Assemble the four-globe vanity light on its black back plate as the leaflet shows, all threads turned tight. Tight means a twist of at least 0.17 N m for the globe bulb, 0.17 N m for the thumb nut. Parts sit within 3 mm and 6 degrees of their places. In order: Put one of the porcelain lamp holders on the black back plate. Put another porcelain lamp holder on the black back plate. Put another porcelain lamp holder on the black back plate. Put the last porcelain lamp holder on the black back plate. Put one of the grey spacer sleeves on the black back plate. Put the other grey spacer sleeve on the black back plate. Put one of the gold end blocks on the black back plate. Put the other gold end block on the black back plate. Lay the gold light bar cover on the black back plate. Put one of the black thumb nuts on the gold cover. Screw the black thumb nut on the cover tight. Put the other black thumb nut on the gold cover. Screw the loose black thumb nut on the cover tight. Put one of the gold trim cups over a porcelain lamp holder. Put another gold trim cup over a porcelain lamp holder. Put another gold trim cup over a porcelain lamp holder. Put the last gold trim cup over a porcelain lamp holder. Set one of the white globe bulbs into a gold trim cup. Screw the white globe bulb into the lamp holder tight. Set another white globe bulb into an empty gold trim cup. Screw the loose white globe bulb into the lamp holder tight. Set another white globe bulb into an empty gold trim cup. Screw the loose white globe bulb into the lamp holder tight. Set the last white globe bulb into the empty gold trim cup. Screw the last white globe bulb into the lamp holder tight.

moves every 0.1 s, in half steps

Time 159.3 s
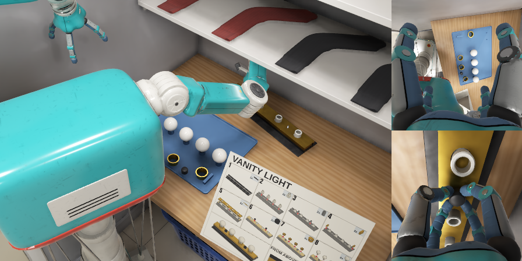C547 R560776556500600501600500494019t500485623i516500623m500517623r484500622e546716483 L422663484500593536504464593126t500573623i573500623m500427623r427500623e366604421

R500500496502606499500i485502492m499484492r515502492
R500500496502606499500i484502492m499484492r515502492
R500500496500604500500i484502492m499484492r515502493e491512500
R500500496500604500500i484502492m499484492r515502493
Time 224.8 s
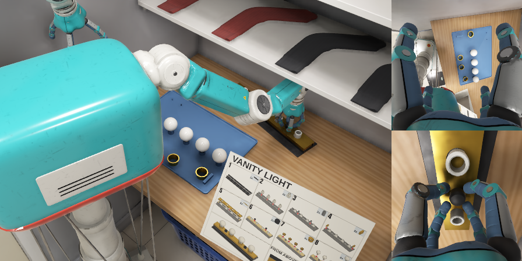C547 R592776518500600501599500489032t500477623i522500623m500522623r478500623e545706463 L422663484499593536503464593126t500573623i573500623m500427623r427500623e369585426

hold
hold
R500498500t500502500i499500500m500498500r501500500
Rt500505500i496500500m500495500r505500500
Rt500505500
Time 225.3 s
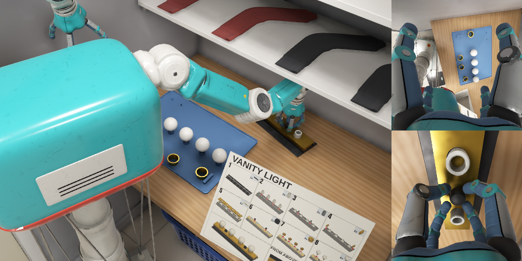C547 R592776518499600500599501489026t500480623i521500623m500520623r479500623e545705464 L422663484499593536503464593126t500573623i573500623m500427623r427500623e369585426

Rt500505500i496500500m500495500r505500500
Rt500505500i496500500m500497500r505500500
Rt500505500i496500500m500500499r505500500
Rt500501499i499500500m500498499r501500500
Rt500505497i493500497m500490496r507500496
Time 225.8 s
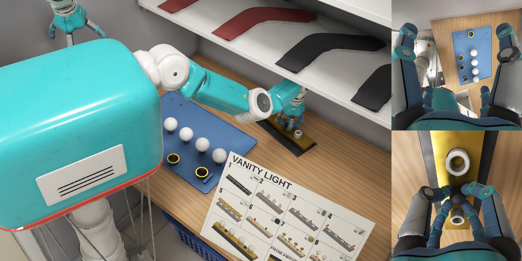C547 R592776518499600500599501489022t500484624i518500624m500519623r483500624e545705464 L422663484499593536503464593126t500573623i573500623m500427623r427500623e369585426

Rt500509495i487500493m500484493r513500493
Rt500512494i483500491m500481491r517500491
Ri484500492
Rr515500492
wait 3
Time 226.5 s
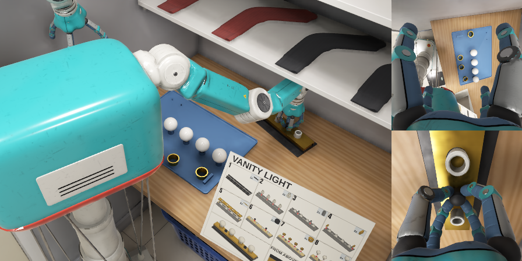C547 R592776518499600500599501489018t500485623i517500622m500517623r485500623e545705464 L423663484499593536503464593126t500573623i573500623m500427623r427500623e369585426

hold
R500494500
R500492500
R499496498
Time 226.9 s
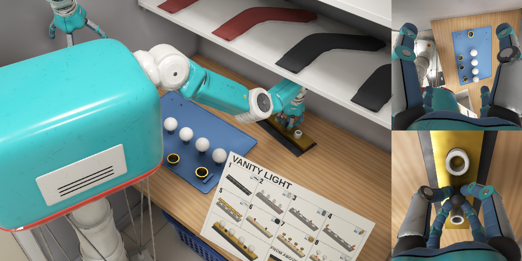C547 R592775518499600500599501490018t500485623i517500622m500517623r485500622e546705464 L422663484499593536503464593126t500573623i573500623m500427623r427500623e369585426

hold
hold
hold
R500500500
R500504500
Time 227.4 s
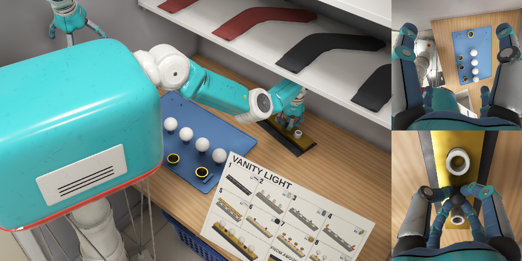C547 R592776518499600500599501489018t500485623i517500622m500517623r485500622e545705464 L422663484499593536503464593126t500573623i573500623m500427623r427500623e369585426

R500508500
R499508498
R499498498
hold
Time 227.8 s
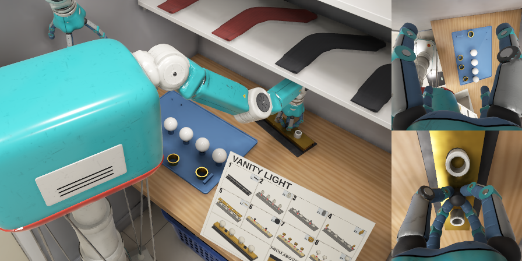C547 R592776518500600500599500489018t500485623i517500622m500517623r485500622e545705464 L422663484499593536503464593126t500573623i573500623m500427623r427500623e369585426

hold
hold
hold
R500498500
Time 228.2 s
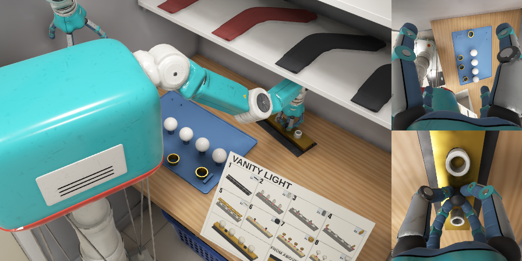C547 R592776518499600500599501489018t500485623i517500622m500517623r485500622e545705464 L422663484499593536503464593126t500573623i573500623m500427623r427500623e369585426

R500498500500508500500
R500498500499530498500
R500498500499556498500
R500498500501576497500
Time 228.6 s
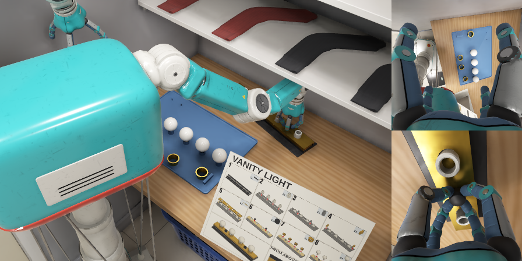C547 R592776518500600500592500461018t500485623i517500622m500517623r485500622e545706465 L422663484499593536503464593126t500573623i573500623m500427623r427500623e369585426

R499498498501588497500
R499498498501594497500
R499498498500592500500
R499498498500592500500
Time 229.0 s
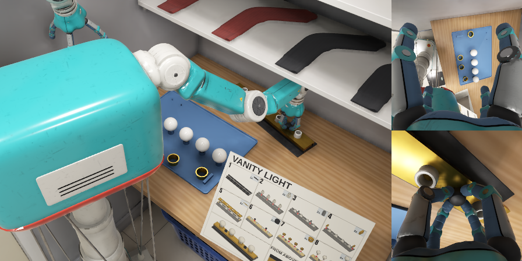C547 R592776518499600500545500411018t500485623i517500622m500517623r485500622e542708466 L423663484499593536503464593126t500573623i573500623m500427623r427500623e369585426

R499498498499594498500
R497496499498594497500
R496498497499594498500
R497498499501594497500
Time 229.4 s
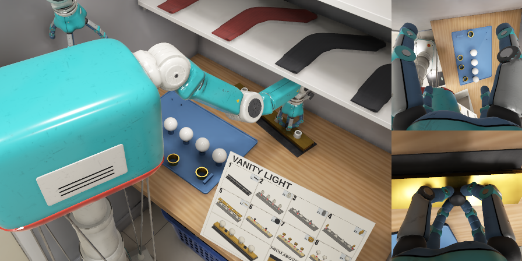C547 R592776518500600500477500403018t500485623i517500623m500517623r485500622e540710469 L423663484499593536503464593126t500573623i573500623m500427623r427500623e369585426

R497496499501578497500m501484492
R497496499500542500500
hold
hold
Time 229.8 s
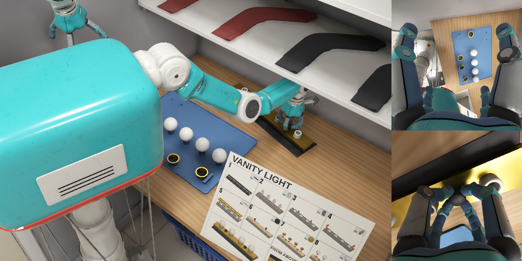C547 R592776518500600500451500413018t500485623i517500623m500517623r485500622e539711470 L423663484499593536503464593126t500573623i573500623m500427623r427500623e369585426

R499496498500496500500t500509495i486500493m501486493r512500494
R500494500500484500500t500504499i494500498m500494498r505500498
R502492499498450501500t500499500i501500500m500501500r499500500
R502492499498416501500t500498500i502500500m500502500r498500500
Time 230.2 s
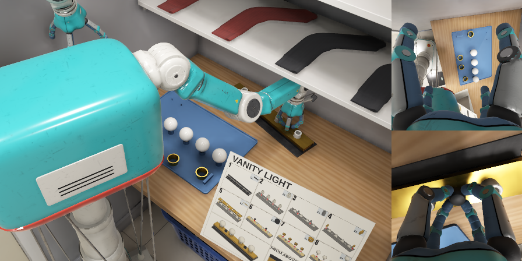C547 R592776518500600500475499403021t500484623i518500623m500518624r483500623e539710470 L423663484499593536503464593126t500573623i573500623m500427623r427500623e369585426

R501492497501402502500t500497499i503500499m500503499r497500499
R503492496501400502500t500497499i503500499m500503499r497500499
R503494496499400503500i503500500
R502496499499400503500i501500500
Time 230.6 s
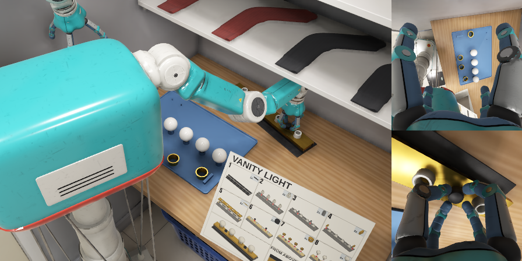C547 R592775517500600500548500412027t500480622i521500622m500521623r480500622e542708467 L422663484499593536503464593126t500573623i573500623m500427623r427500623e369585426

R502498499499400503500
R499498498501400502500
R499498498501400502500
R501498497499398503500
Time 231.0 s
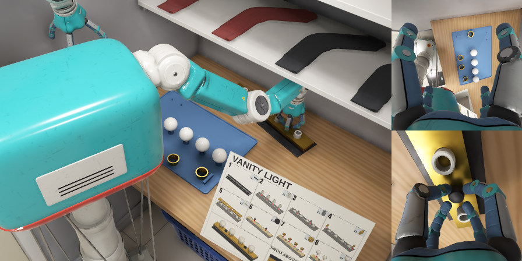C547 R592775517500600500595500470028t500480622i521500622m500522623r480500622e544707464 L422663484499593536503464593126t500573623i573500623m500427623r427500623e369585426

R502498499499400503500
R500498500499400503500
R500498500499400503500
R502498499499398503500
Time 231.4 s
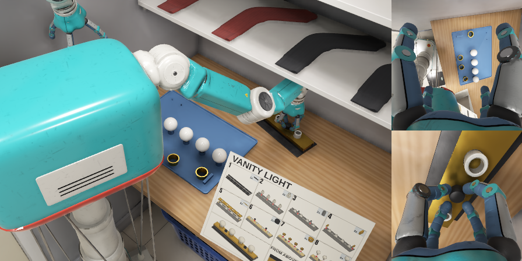C547 R592775517500600500590500543028t500480622i521500622m500522623r480500622e547704463 L422663484499593536503464593126t500573623i573500623m500427623r427500623e369585426

R502498499499400503500t500499501r500500501
R500498500499398503500r499500501
R499498498499400503500
R499498498501400502500
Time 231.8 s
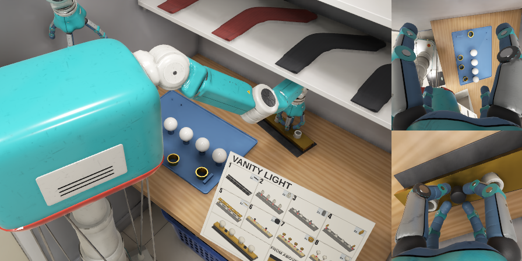C547 R592776517500600500535500594029t500479623i521500622m500522623r479500623e549701462 L422663484499593536503464593126t500573623i573500623m500427623r427500623e369585426

R500496500501398502500
R502498499498404501500i500500501
R500502500498428501500
R500504500500458500500
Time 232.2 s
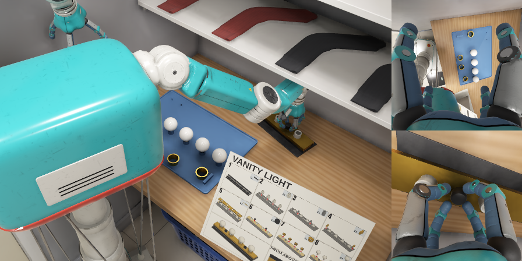C547 R592776517500600500475500597029t500479623i521500623m500522623r479500623e550700462 L423663484499593536503464593126t500573623i573500623m500427623r427500623e369585426

R500502500500480500500t500499500
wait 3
Ri501500500
hold
R500500500
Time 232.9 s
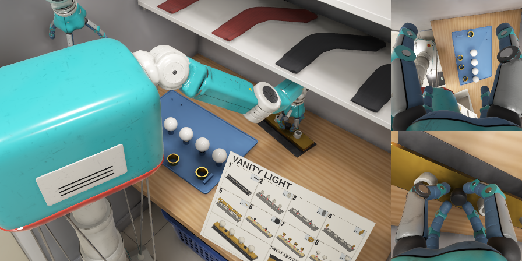C547 R592776517500600500470500595030t500478623i522500623m500522623r479500623e550700462 L423663484499593536503464593126t500573623i573500623m500427623r427500623e369585426

hold
hold
hold
R498496501500502500500t500506500i494500500m500496501r505500501
R495494503500508500500r505500501
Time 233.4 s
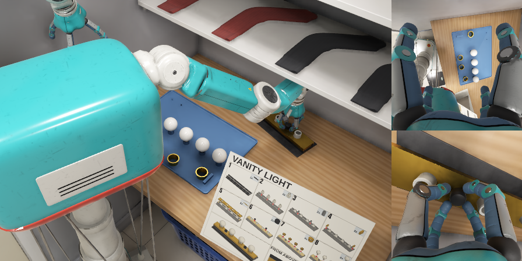C547 R592776517500600500471500596027t500481624i520500624m500521623r480500624e550700462 L423663484499593536503464593126t500573623i573500623m500427623r427500623e369585426

R497494502500520500500t500506500i494500500m500496500r505500500
R499496498500536500500t500504499i494500499m500494499r507500499
R500498500502564499500t500501499i498500499m500494499r502500499
R498498501502588499500t500504499i495500498m500496499r505500498
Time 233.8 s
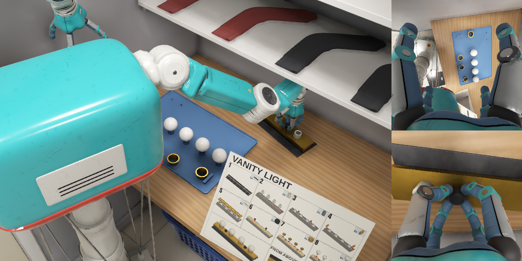C547 R592776518500600500509500600022t500482624i518500624m500517624r483500624e549700462 L423663484499593536503464593126t500573623i573500623m500427623r427500623e369585426

R497498499502598499500t500509496i488500494m500491495r511500494
R500498500501600497500t500513494i483500492m500485492r518500491
R500496500499600498500t500513493i482500491m500483491r519500490
R500494500501600497500
